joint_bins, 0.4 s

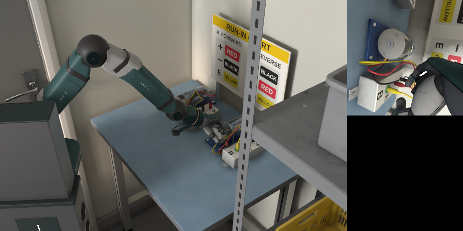R joints 81 34 109 -21 -66, 137 -642 101, -46 -62 -64, 83 -56 -5, 15, tips 17 26 107, 17 69 107, 6 43 74. Torso joints 548. Base. Camera -992 -444 1074, 80 0 -60, -3 -100 -3

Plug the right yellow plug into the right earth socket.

127 84 162 175 126 41 128 128 128 128 128 128 128 128 128 128 128 128 128
